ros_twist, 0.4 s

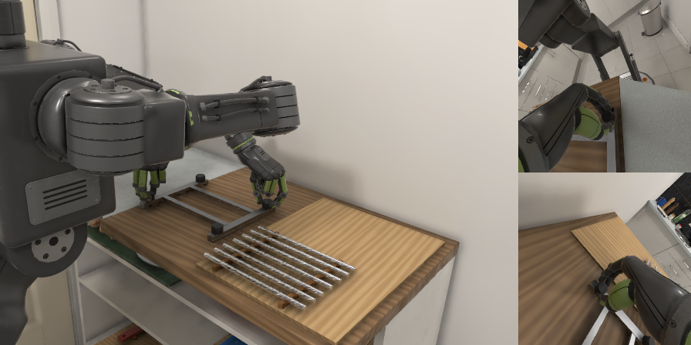R 548 -76 34, -1 0 -100, 30 -95 0, 18, tips 15 31 124, 24 64 125, 7 64 124, -10 43 56, -22 42 51. L 377 152 34, -1 -1 -100, 92 38 -1, 19, tips 15 -29 124, 24 -63 126, 6 -63 126, -10 -43 56, -22 -42 51. Base. Camera -285 -731 524, 72 59 -37, 65 -76 4

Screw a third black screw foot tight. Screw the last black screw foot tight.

right_twist: {linear: {x: -0.002, y: 0.001, z: 0.000}, angular: {x: 0.00, y: 0.00, z: -0.06}}
right_gripper: {position: 0.004}
right_thumb: {thumb_x: 0.003, thumb_y: -0.003, thumb_z: 0.001}
right_index: {index_x: 0.000, index_y: 0.000, index_z: 0.000}
right_middle: {middle_x: 0.000, middle_y: 0.000, middle_z: 0.000}
right_ring: {ring_x: 0.000, ring_y: 0.000, ring_z: 0.000}
right_little: {little_x: 0.000, little_y: 0.000, little_z: 0.000}
left_twist: {linear: {x: 0.001, y: 0.000, z: 0.000}, angular: {x: 0.01, y: -0.01, z: -0.06}}
left_gripper: {position: 0.004}
left_thumb: {thumb_x: -0.001, thumb_y: 0.007, thumb_z: 0.002}
left_index: {index_x: 0.001, index_y: -0.003, index_z: 0.002}
left_middle: {middle_x: 0.000, middle_y: -0.006, middle_z: 0.001}
left_ring: {ring_x: 0.001, ring_y: -0.001, ring_z: 0.003}
left_little: {little_x: 0.000, little_y: 0.000, little_z: 0.000}
cmd_vel: {linear: {x: 0.000, y: 0.000}, angular: {z: 0.000}}
